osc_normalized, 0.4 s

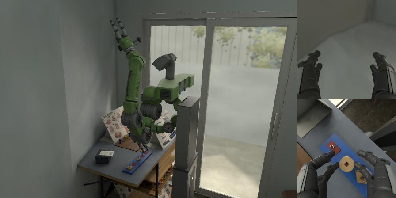R 317 -199 89, -28 -28 -92, -71 70 0, 56, tips 18 -36 147, 18 35 147, -18 27 150, -18 -26 150. L 262 287 1100, 66 -31 68, 26 -76 -60, 126, tips 18 74 147, 18 -74 147, -18 -74 147, -18 74 147. Base. Camera -486 1486 1099, 40 -87 -28, -91 -42 2

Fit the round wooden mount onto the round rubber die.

[0.000, 0.001, -0.063, 0.000, 0.000, 0.000, 0.12, 0.000, 0.000, 0.000, 0.000, 0.000, 0.000, 0.000, 0.000, 0.000, 0.000, 0.000, 0.000, 0.000, 0.000, 0.000, 0.000, 0.000, 0.000, -1.00, 0.000, 0.000, 0.000, 0.000, 0.000, 0.000, 0.000, 0.000, 0.000, 0.000, 0.000, 0.000, 0.000, 0.000, 0.000]
